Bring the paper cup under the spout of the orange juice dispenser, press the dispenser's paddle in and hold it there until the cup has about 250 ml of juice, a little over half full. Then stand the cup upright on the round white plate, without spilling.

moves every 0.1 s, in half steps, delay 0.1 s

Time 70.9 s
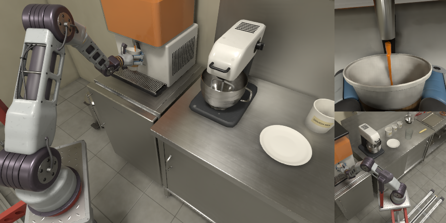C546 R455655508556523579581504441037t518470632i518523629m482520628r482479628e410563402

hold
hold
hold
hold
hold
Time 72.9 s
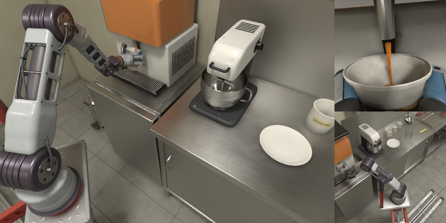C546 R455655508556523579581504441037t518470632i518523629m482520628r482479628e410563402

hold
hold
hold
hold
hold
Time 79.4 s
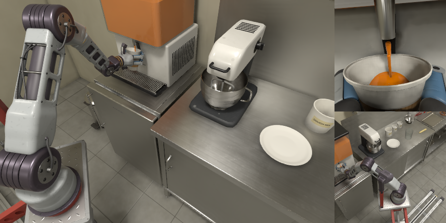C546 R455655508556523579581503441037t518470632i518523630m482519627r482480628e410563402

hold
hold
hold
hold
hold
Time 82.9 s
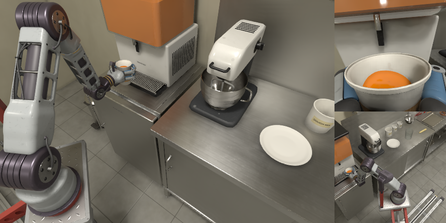C546 R447656478556505583583504444038t518470633i518523630m482521628r482480628e408561401

R564504411502494499500
R567502412502494499500
R567502414500494500500
R571502417499496498500
R577502421501496497500
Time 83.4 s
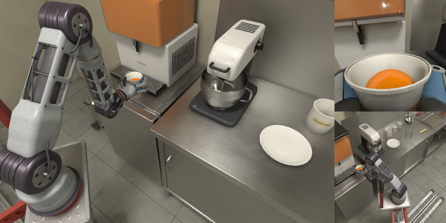C546 R463657454551502586586504449038t518469633i518523630m482520628r482480628e428560394

R579502424500496500500
R582500427
R584500431500498500500
R587502436
R590500437500498500500
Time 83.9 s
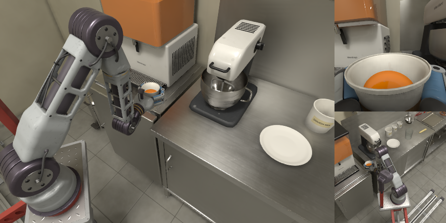C546 R485657433548501587587504452038t518469633i518523630m482520628r482480628e453561377

R589500437498498501500
R590500437498498501500
R590498439
R590500439498498501500
R589498437
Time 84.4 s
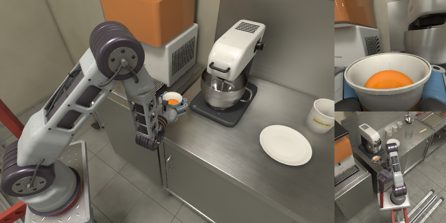C546 R509657415547501588588504453038t518469633i518523630m482520628r482480628e469562355

R589498437
R590498439
R590500439498498501500
R590498439
R590498439
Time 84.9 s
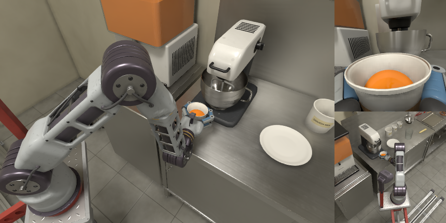C546 R534657398545502589589504455038t518469633i518523630m482520628r482480628e478565337

R590498439500500500500
R590500439
R593498444
R596498451499506498500
R600498463499512498500
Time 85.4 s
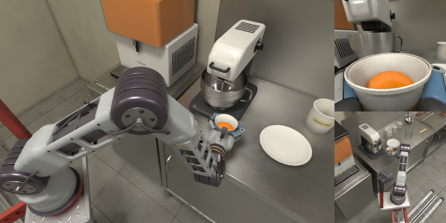C546 R559657381544501590590504456038t518469633i518523630m482520628r482480628e485572324

R603496475500516500500
R606496489502522499500
R605496501504528498500
R600496510504530498500
R592496511504530498500
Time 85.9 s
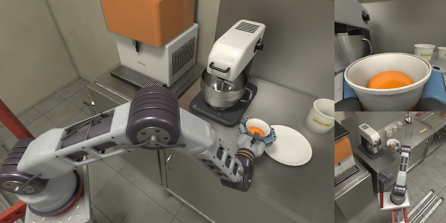C546 R587657374558499582582503442038t518469633i518523630m482520628r482480628e491583323

R571498510502524499500
R547498506500516500500
R524498504
R508498503500504500500
hold
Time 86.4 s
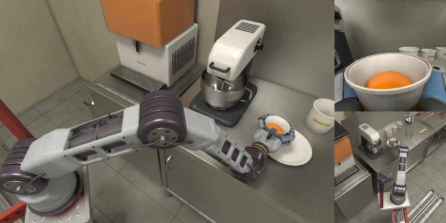C546 R605656375571497571571504429038t518469633i518523630m482520628r482480628e494590328

hold
hold
hold
R498500501
hold
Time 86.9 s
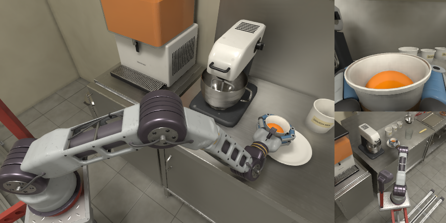C546 R605656375571497570570504429038t518469633i518523630m482520628r482480628e494590328

R498498501
hold
hold
hold
R519504502
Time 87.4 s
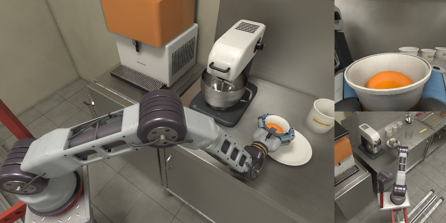C546 R605656376571497570570504429038t518469633i518523630m482520628r482480628e494589328

R540510505499500498500
R558516505
R565516506497500499500
R564520505
R555520504
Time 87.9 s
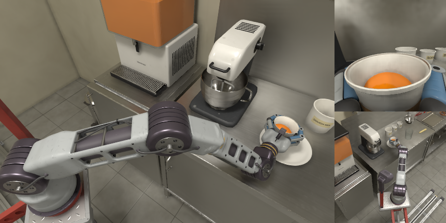C546 R616659377571496570570502429038t518469633i518523630m482520628r482480628e498601328

R536522501
R515520499
R504512498
hold
hold
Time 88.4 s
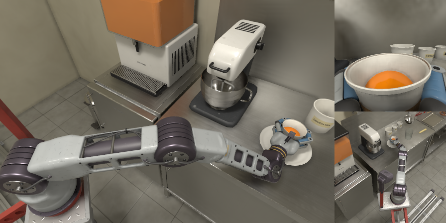C546 R624665377571497570570502429038t518469633i518523630m482520628r482480628e501614328

hold
R500500500499500498500i500498499r500500499
Rt500501500i500499500r500501500
Rt500499501i500501500m500501500r500499500
hold
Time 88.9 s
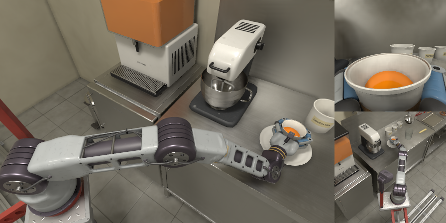C546 R624665377571496570570501429038t518469633i518524630m482520628r482480628e501614328

R500498500t500499502i500501500m500502500r500498500
Rt500499503i500501500m500502500
Rt500494507i500504499m500505500r500495500
Rt500491510i500512506m500512506r500487506
Rt500490509i500517512m500518514r500486512
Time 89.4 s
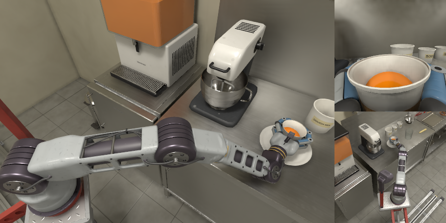C546 R624665377571496570570501429046t518466637i518527631m482522628r482477629e501614328

Rt500490504i500517515m500515515r500483516
Rt500491501i500520512m500515512r500488511
Rt500491499i500519506m500513506r500487506
Rt500490499i500516501m500513502r500488502
Rt500487499i500513498m500512500r500487501
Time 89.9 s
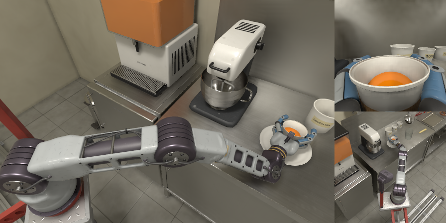C546 R624665377571496570570501429091t518450646i518557648m482547646r482454646e501614328

Rt500487500i500512497m500511500r500488500
Rt500486501i500512497m500511500r500486500
Rm500508500r500491500
Rt500495501
Rt500498501i500499500
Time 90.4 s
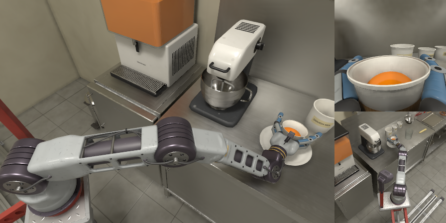C546 R624665377571496570570501429126t518429646i518576645m482564647r482434647e501614328

Ri500496501r500501500
R496500495t500509501i500495502m500496501r500504501
R482498482498500501500t500514502i500490504m500490502r500510502
R469496468497500504500i500490504
R458496458495500504500i500491503
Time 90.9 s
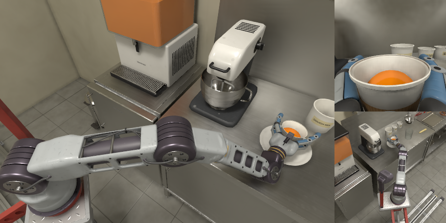C546 R622665375571497570570501429120t518435648i518571647m482562648r482437648e500611328

R453496454493500503500
R449492449492500506500t500493498i500501497m500509498r500492498
R452484450489500510500t500493498i500503497m500510498r500491498
R453468454483498515500
R457458456477498522500
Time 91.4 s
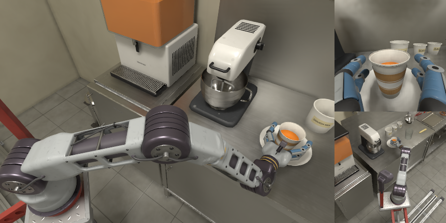C546 R610663363572505569570500428113t518435647i518564648m482563648r482437647e496593320

R459452460476500525500t500499500
R465454464476500525500
R468454466477500522500
R473462471480500518500
R479472479485500514500t500501500
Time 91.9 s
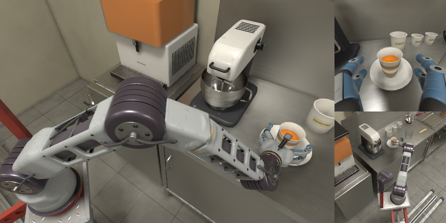C546 R599651352567534566570500428117t518433647i518566647m482566647r482434647e483569316

R489484487491500509500
R496492495
hold
hold
hold
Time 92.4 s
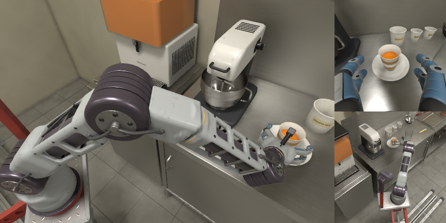C546 R596647349565544563570500428116t518434647i518566647m482566647r482434647e478563316

hold
hold
hold
hold
hold
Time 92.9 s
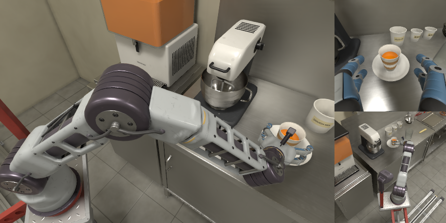C546 R596647349564544563570500428116t518434647i518566647m482566647r482434647e478563316

hold
hold
hold
hold
hold
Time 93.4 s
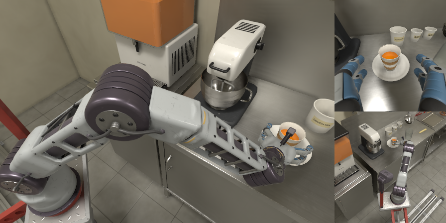C546 R596647349564543563570500428116t518434647i518566647m482566647r482434647e478563316

hold
hold
hold
hold
hold
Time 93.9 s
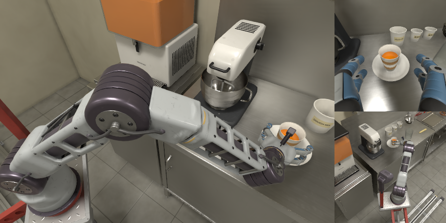C546 R596647349564543563570500428116t518434647i518566647m482566647r482434647e478563316

done
